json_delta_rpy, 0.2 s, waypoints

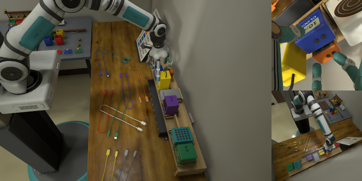R 711 159 189, 17 0 -99, 99 0 17, 64, tips 0 -43 145, 111 -36 130, 23 31 145, -22 31 145, -110 -35 132. Base. Camera 471 -574 906, 8 62 -78, 99 -12 1

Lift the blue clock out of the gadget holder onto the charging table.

{"arm": {"position": {"x": -1.1, "y": 0.2, "z": -3.2}, "rotation": {"roll": 0.0, "pitch": -0.1, "yaw": 0.0}, "grip": 0.44, "thumb": {"thumb_x": 0.0, "thumb_y": 0.2, "thumb_z": 1.6}, "index": {"index_x": 0.5, "index_y": -0.6, "index_z": -1.4}, "middle": {"middle_x": 2.7, "middle_y": 3.2, "middle_z": 1.4}, "ring": {"ring_x": -3.2, "ring_y": 3.3, "ring_z": 1.4}, "little": {"little_x": -3.6, "little_y": -1.3, "little_z": -3.6}}, "base": {"forward": -0.2, "left": 0.2, "turn_left": 0.0}}
